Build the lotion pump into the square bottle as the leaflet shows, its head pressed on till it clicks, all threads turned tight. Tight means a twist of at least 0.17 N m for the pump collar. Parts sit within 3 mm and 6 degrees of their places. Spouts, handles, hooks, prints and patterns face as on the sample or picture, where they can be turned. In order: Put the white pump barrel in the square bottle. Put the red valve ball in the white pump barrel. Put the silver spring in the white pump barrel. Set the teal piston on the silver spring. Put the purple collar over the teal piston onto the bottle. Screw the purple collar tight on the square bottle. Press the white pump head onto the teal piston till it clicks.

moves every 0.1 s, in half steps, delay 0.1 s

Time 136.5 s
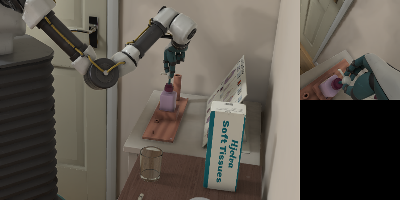C524 R529658676502600501483500599014t515529624i524559625m506557625r490543556l478541551e471640618

R496500498t502529489i497485495m499485493
R496502498
R498504500
R496506500
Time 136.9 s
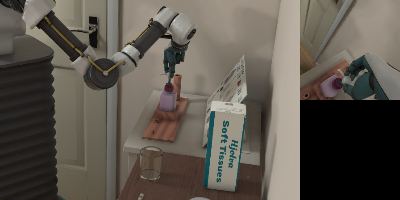C524 R529658676502600501483500599013t515530624i525558625m506556625r490543556l478541551e470640618

R498506500500500500500
hold
hold
R496510500
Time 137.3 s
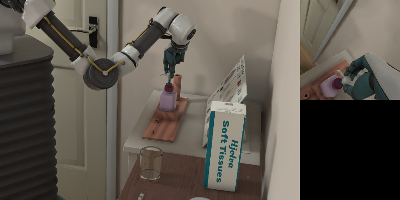C524 R529659676502600501483500599013t514529624i525558625m507557625r490543556l478541551e470640618

R496514498
R496518498t504530489i496485494m498484492
R498520498
R498524498
